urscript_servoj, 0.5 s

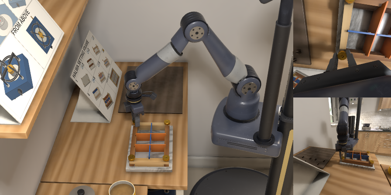R joints -26 44 83 0 54 166, 493 216 914, 0 0 -100, -65 76 0, 28. Torso joints 521. Base. Camera -83 1519 2138, 29 -74 -61, -94 -34 -4
servoj([-0.4610, 0.7600, 1.4434, 0.0001, 0.9356, 2.8996])
rq_move(189)
set_torso([0.521])
set_base([0.000, 0.000, 0.0000])

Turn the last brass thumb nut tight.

servoj([-0.4612, 0.7602, 1.4423, -0.0004, 0.9368, 2.9267])
rq_move(158)
set_base([0.000, 0.000, 0.0002])
